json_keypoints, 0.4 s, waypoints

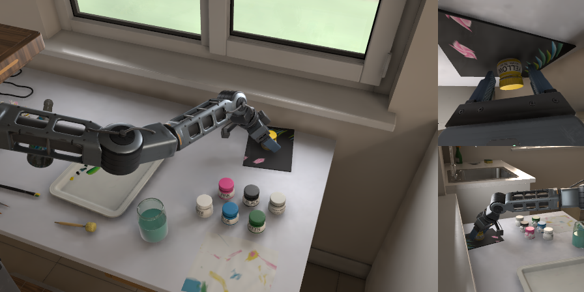R 820 -649 31, 38 -48 -79, 79 62 0, 70. Camera -164 -840 932, 68 25 -68, 35 -94 0
{"arm": {"points": [775.0, -591.5, 126.4, 784.8, -676.7, 31.0, 855.8, -620.6, 31.2]}}

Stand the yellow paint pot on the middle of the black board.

{"arm": {"points": [753.8, -565.5, 178.6, 763.6, -651.5, 84.0, 834.7, -595.5, 83.8]}}
